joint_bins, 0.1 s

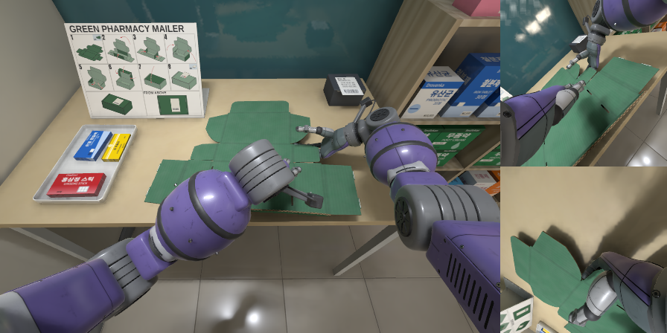R joints 71 10 -8 31 64 -79 79, 630 -82 66, 11 99 -5, 10 -6 -99, 67, tips 15 6 125, 21 88 126, 4 88 125, -12 89 121. L joints 45 11 -48 121 4 -104 41, 404 -13 99, -9 2 -100, -98 17 9, 30, tips 56 -104 74, 27 -144 97, 4 -154 102, -17 -144 98. Torso joints 466. Base. Head 7 53. Camera 144 8 546, 60 7 -79, 12 -99 0

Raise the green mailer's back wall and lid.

128 128 128 128 128 128 128 178 128 128 128 128 128 128 128 128 128 128 128 128 122 131 124 116 123 146 131 78 128 128 128 128 128 128 128 128 128 128 128 128 128 128 128 128 128 128
